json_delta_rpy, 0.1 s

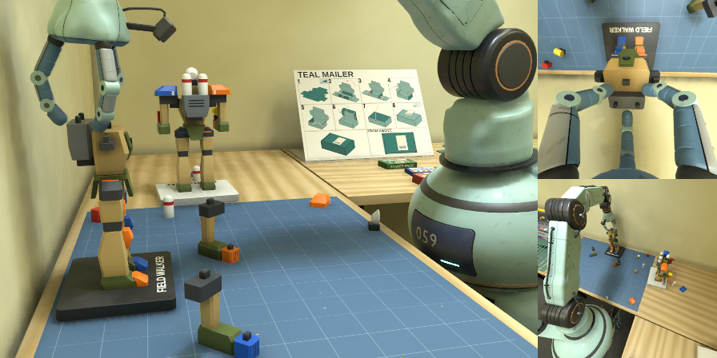R 614 -52 1021, 8 -8 -99, 71 71 0, 48, tips 0 -31 146, 28 16 146, -28 16 147. Base. Camera 719 646 1099, -45 -86 -23, -89 46 0

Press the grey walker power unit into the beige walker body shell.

{"arm": {"position": {"x": 0.0, "y": 0.0, "z": 0.4}}}
